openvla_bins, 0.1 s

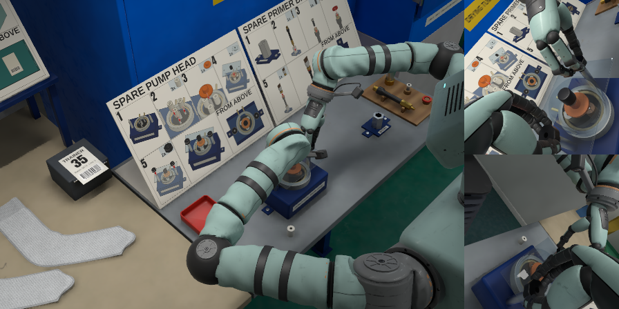R 192 -27 1461, 3 70 71, -58 59 -56, 18, tips 13 24 104, 20 54 105, 4 56 106. L 105 35 1403, 3 70 71, 27 68 -68, 18, tips 15 -25 104, 20 -55 105, 4 -56 105. Base. Camera 1160, -3 -70 -71

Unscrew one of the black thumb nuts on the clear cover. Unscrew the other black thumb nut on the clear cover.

128 128 128 127 98 97 16 128 120 130 130 133 130 128 133 130 128 127 128 127 99 97 16 128 138 131 129 124 130 128 123 130 128 128 128
